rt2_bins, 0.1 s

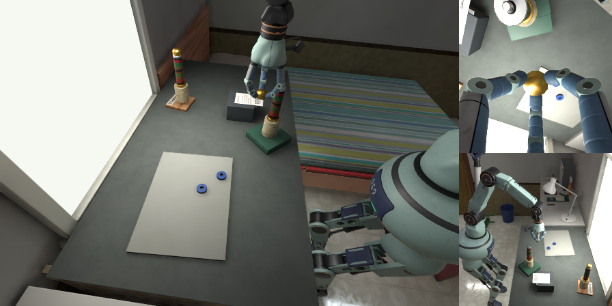R 466 -95 241, 0 0 -100, -12 99 0, 25, tips 0 -20 146, 18 10 147, -18 11 147. Base. Camera 445 460 573, 12 -66 -74, -97 -24 5

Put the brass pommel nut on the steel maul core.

0 125 123 132 128 128 143 236 128 128 128 128 128 128 128 128 128 128 128 128
